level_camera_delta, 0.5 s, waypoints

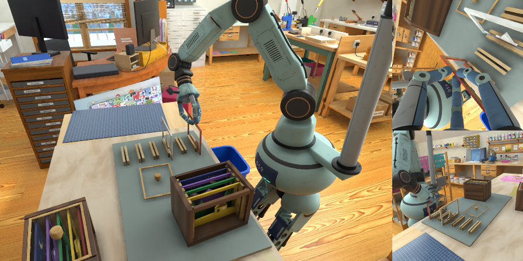R 2 460 834, 25 68 -69, -23 73 64, 8, tips 0 -21 147, 7 2 146, -8 2 146. Base. Camera 1501, 1 52 86, 100 -2 0

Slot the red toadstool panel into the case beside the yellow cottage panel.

R500500500500500500508i480497488m522498487 B500500500
